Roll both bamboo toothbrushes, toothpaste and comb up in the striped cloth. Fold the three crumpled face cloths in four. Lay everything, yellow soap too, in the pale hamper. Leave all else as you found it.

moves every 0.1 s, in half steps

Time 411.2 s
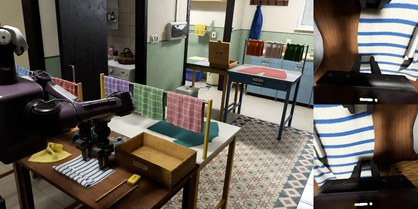C520 R431711572500600500562500579025e462599520 L404711594500600500438500421026e343603612

R496504495499500502494 L496504495500500500494
hold
R495504493 L494504494499500502494
R495504493500500500494 L494502494500500500494
R495504493 L494502494500500500494
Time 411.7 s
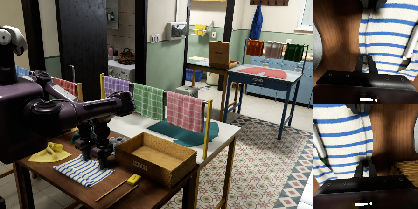C520 R431711572500600500562500579014e462600519 L404711593500600500439500421015e343603612

R495504493497500501495 L494504494500500500495
R495504493 L494504494499500502496
R495504493500500500497 L494504494499500502497
R494504490 L494504494
R496504491499500502497 L494504494500500500497
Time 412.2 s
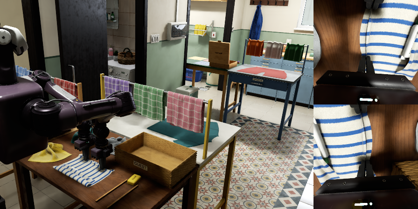C520 R430711571500600500562500579002e462600519 L403711592500600500439500421002e343603612

R497506494
L496502495
R499504495498500499504 L496502495500500500504
L498504496
hold
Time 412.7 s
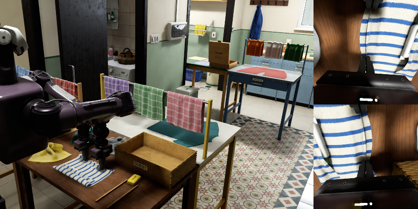C520 R430711571500600500562500579002e462600519 L403711592501600501439501421002e342603612

hold
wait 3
R497496494 L496494495499500502500
R497484494499498502500 L494484494
R495466493 L493468492
R491458488 L491458488
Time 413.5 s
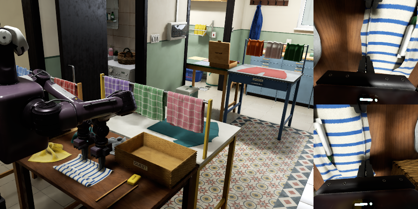C520 R429709570500600499561501579002e463598518 L402709591500600500439500421002e341602612

R488460484 L487458486
R488466484 L488464484499500502500
R488470484500500500500 L488470484
R488470484 L487470486
R484470479e505480491 L483470481
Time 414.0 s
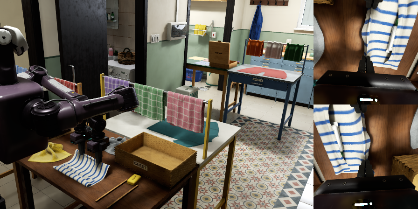C520 R426699566500600500561500579002e465593514 L400699588499600500439499421002e338597613

R482472476e500480496 L482472476
R480472475 L478472474
R478474474 L478474474e492484502
R478478471 L478478471
R477482468 L477484468
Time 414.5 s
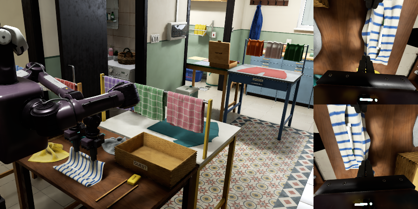C520 R421691559500600500561500579002e467588512 L394691580499600500439499421002e336593614

R475484467 L475486467
R475486467 L474486469
R473490466 L473490466e501482498
R473496466 L473496466e506474497
R473498466 L473498466e506484497
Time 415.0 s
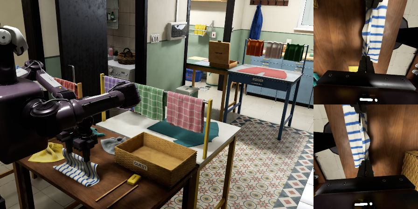C520 R415688551500600500561500579002e467587511 L388688572499600500439499421002e335589614

R473500466 L473498466
R477506468 L477504468
R478510471 L478510471
R478512471 L477514473
R478514474 L478514474
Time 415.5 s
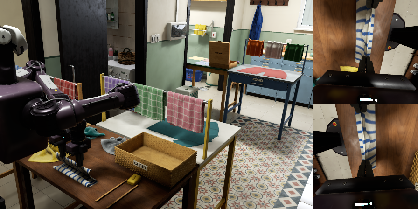C520 R408690542500600500561501579002e467590512 L381690563499600500439499421002e337591614

R482518476 L482516476
R483520478 L483520478
R484522479 L484524479
R486524480e494514510 L486524480
R488524484 L487524486
